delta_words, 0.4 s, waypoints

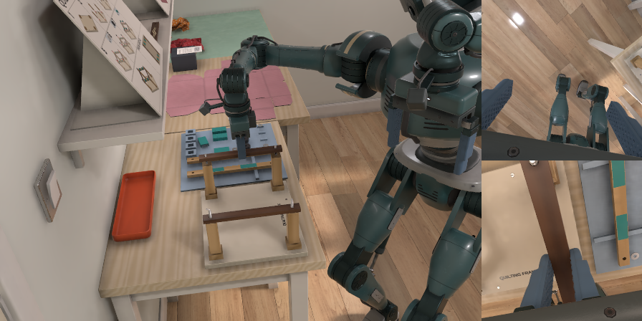R -55 691 1103, 0 100 0, -10 0 100, 21. L 266 442 667, 0 100 0, -65 0 76, 110. Base. Camera 840, -4 55 84, 100 8 0

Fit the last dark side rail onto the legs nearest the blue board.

R down 11 close 21 B500500500
